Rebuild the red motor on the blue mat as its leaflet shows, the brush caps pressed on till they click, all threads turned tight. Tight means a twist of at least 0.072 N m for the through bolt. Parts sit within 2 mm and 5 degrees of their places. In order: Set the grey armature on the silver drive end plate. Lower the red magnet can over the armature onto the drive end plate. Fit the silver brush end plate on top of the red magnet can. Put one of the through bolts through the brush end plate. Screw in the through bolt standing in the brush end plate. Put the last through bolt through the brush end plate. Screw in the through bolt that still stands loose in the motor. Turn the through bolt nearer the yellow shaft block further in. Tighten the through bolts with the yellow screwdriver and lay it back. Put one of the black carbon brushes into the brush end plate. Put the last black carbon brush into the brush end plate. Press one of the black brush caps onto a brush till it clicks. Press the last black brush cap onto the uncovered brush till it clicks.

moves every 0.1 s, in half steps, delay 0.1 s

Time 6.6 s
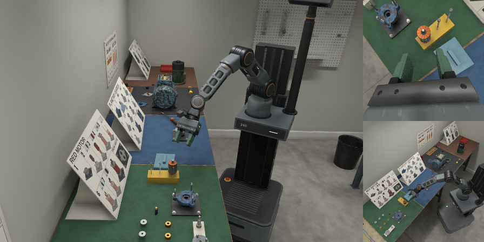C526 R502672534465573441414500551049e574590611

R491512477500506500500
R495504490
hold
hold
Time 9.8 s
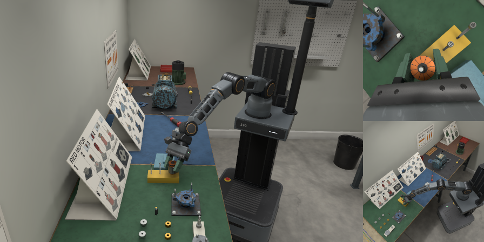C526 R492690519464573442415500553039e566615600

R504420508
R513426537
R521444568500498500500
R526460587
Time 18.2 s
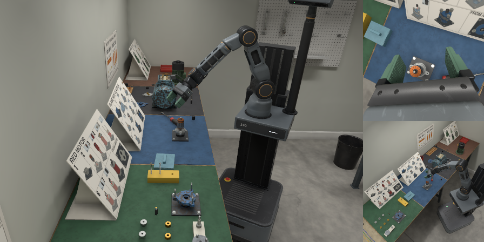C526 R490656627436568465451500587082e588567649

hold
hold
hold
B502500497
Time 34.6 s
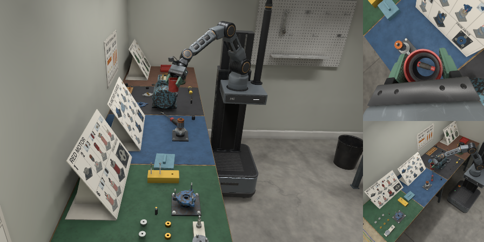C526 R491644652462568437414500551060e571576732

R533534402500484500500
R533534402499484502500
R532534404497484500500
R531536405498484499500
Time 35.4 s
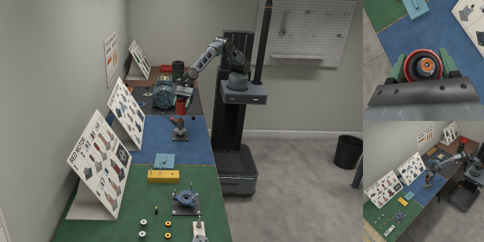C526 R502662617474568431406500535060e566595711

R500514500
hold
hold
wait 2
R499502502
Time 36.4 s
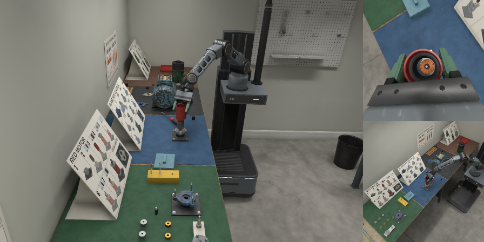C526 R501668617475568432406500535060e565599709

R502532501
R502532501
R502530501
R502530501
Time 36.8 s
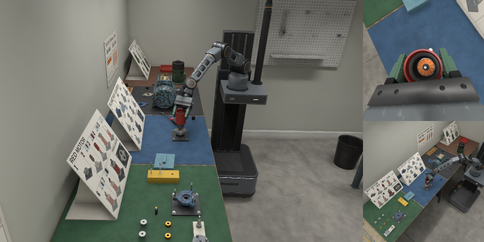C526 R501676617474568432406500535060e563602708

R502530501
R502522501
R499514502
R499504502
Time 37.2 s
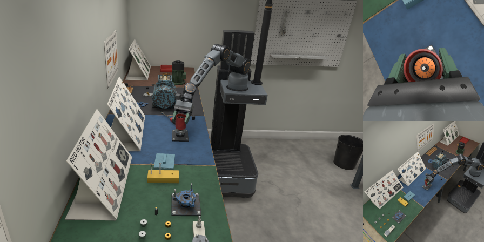C526 R501682617474568432406500535060e562605707

hold
hold
R502498501
R502502501
R502506501
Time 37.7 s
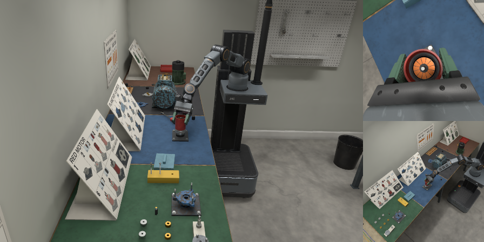C526 R501683617474568432406500535060e562606707

R502508501
R500506500
R500506500
R502506501
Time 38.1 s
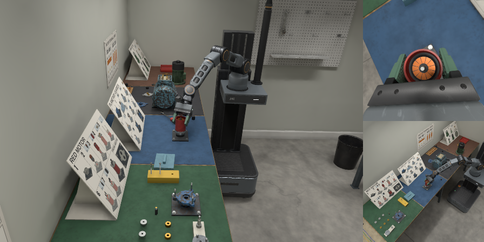C526 R501685617474568432406500535060e562607706

R502508501
R500510500
R500512500
hold
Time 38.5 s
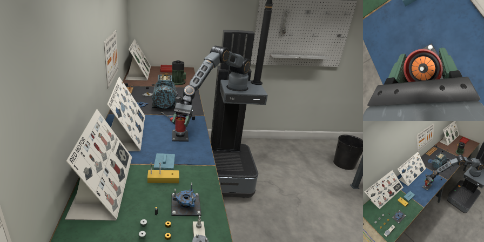C526 R501686617475568431406501535060e562607706

R500500500500500500500
hold
hold
hold
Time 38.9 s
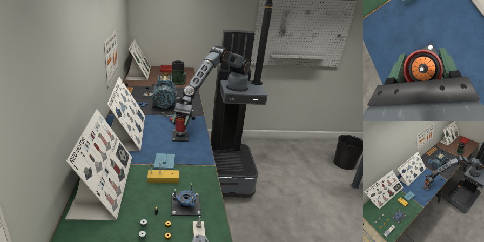C526 R501686617475568431406501535059e562607706

hold
hold
R500500500502500501517
hold
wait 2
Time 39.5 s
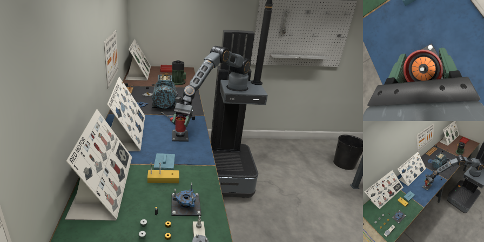C526 R501686617474568431406500535067e562607706

hold
hold
hold
hold
R505490507
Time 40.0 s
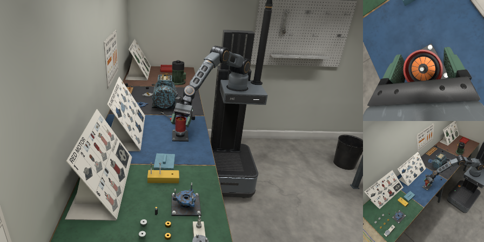C526 R501686617474568432406500535076e562607706

R507478516
R509456529
R512436542500500500508
R508414541500498500500
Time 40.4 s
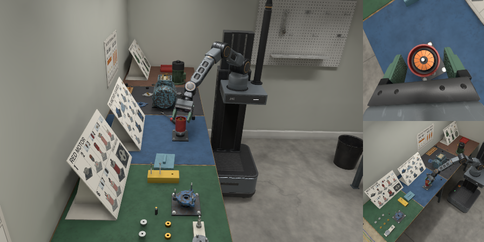C526 R503676623474568431406500535076e565597711

R500402531501496498500
R492398525501496498500
R488398527500496500500
R481406541500498500500
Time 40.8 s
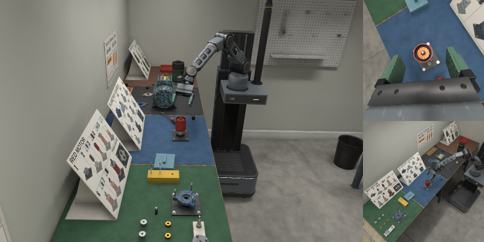C526 R502651630476568430405500532084e568585720

R472420558501502498500
R463442574501506498500
R456464586500508500500
R452486593500510500500
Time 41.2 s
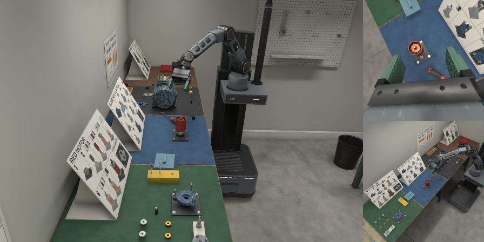C526 R493640648473568432407500537084e570578730

R451496598502510501500
R451500598503510500500
R452500596501512498500
R452502596500512500500
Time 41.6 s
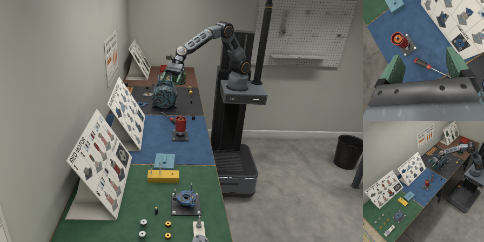C526 R484640667469569435410500544084e569575739

R452500596500512500500
R454500597502514501500
R458502598502514501500
R461500601501512498500
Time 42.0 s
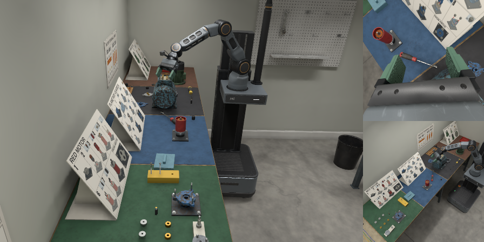C526 R473640692461569439415500553084e567573746

R461498601501512498500
R461500601500514500500
R466500602500514500500
R469500605503514500500
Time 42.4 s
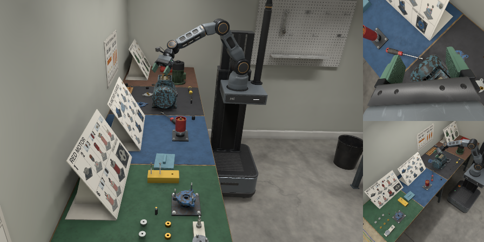C526 R465640715456569443421500561084e566573754

R470500603503512500500
R473500603500512500500
R474502604500514500500
R476506606500514500500
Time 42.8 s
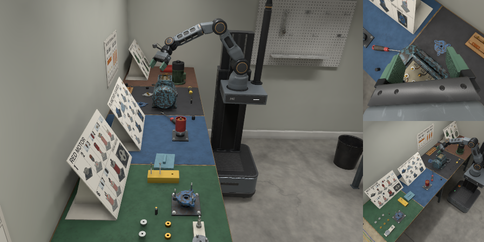C526 R460640736451569447427500568084e564574761

R476512603501512498500
R477524601501512498500
R478536597502512501500
R479552590502510501500
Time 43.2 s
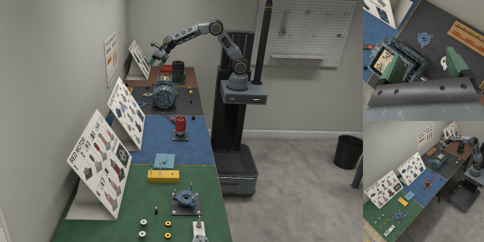C526 R455645758447570452433500574084e559578769

R482566579500508500500
R486580566
R489590553501502498500
R490598539503500500500
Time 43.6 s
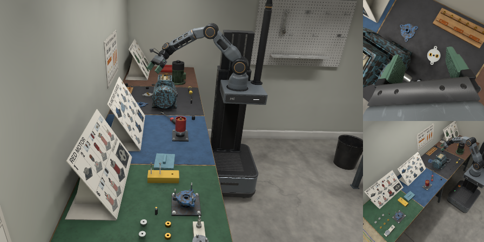C526 R451662774445570454436500577084e551587776

R495600527502498501500
R496596520500496500500
R497586513
R498562509500498500500
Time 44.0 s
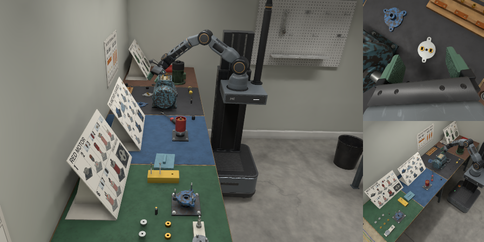C526 R450686779447570453434500575084e543599781

R500536506
R500516503
hold
hold
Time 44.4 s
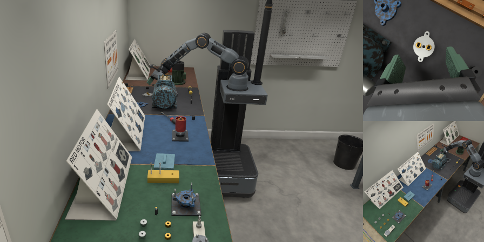C526 R450689779447570453434500575084e542602782

hold
hold
R498504496
R492510491
R485520484
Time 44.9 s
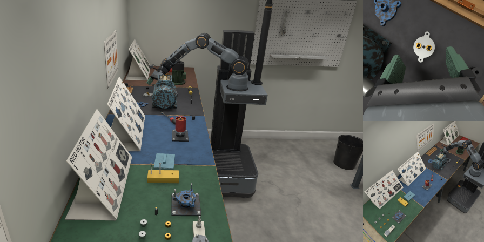C526 R450690778447570453434500575084e541603781

R480528480
R477532478
R475532476
R477532478
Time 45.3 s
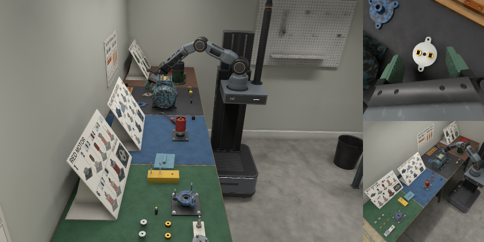C526 R444697773447570453434500575084e537610779

R478528479
R483520483
R489512491
R495506496
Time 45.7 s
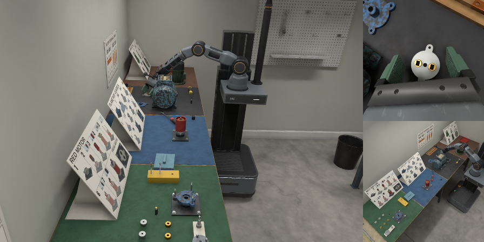C526 R441702770447570453434500575084e535616778

hold
hold
R500500500501500498460
R500500500501500498460
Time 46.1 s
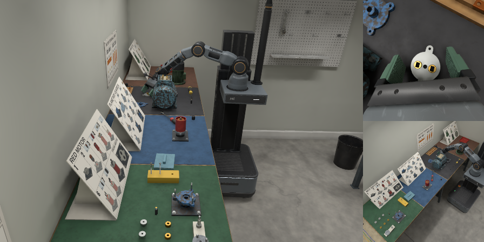C526 R441702770447571453434500575084e534616777

R500500500500500500460
hold
hold
R500500500500500500460
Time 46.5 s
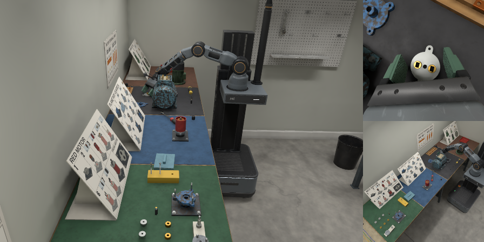C526 R441702770447571453434500575066e534616777

R500500500500500500460
R500500500500500500490
R500500500500500500490
R500500500500500500490
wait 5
R500486500
R501470498
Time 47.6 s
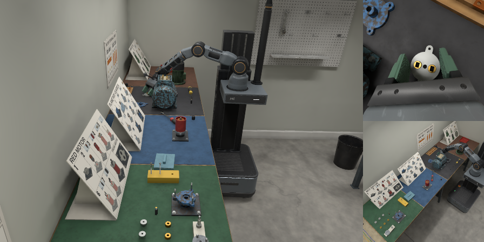C526 R441702770447571453434500575060e535616777

R503444500500504500500
R506422500500508500500
R508404499500518500500
R510396498500528500500
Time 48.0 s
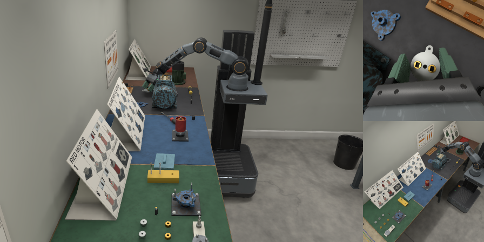C526 R441688770445570456438500578060e540603776

R511394499500532500500
R513396500500532500500
R513398500500532500500
R514400499500530500500
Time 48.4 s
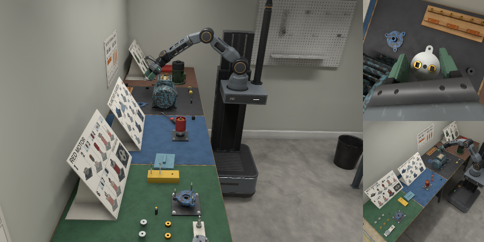C526 R444664770435570470458500591060e551585770

R518408497500528500500
R528416495500528500500
R545428491500526500500
R559444487500524500500
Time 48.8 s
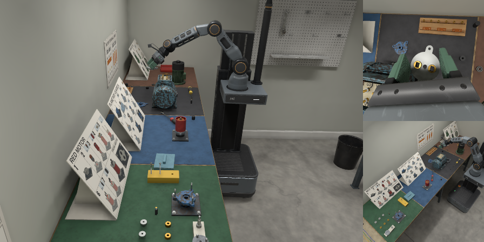C526 R449644769430570486479500598060e564574766

R563464485500522500500
R557482485498518499500
R540494490498512499500
R524500494500508500500
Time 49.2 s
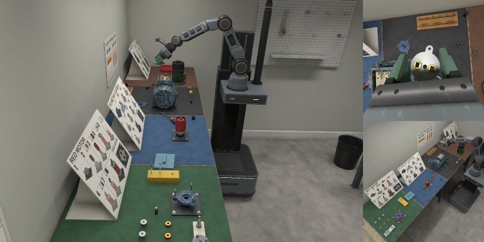C526 R462637766429570496494500600060e576567763

R510502498
hold
R500500500
hold
B501500501
